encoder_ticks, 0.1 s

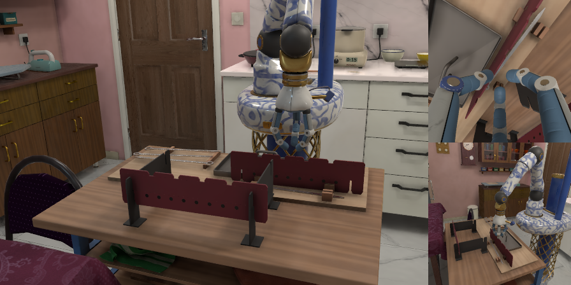R joints -40 30 -23 116 18 37 4, 443 145 133, 0 -1 -100, 100 3 0, 22, tips 0 -19 147, 17 10 147, -16 10 147. Torso joints 586. Base. Camera 1452 349 482, -88 -36 -32, -37 93 -4
1589,2390,1783,3368,2256,2473,2088,22,0,-19,147,17,10,147,-16,10,147,586,0,0,2048

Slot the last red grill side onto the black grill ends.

1590,2411,1783,3373,2283,2454,2066,22,0,-19,147,17,10,146,-16,10,147,585,0,0,2048
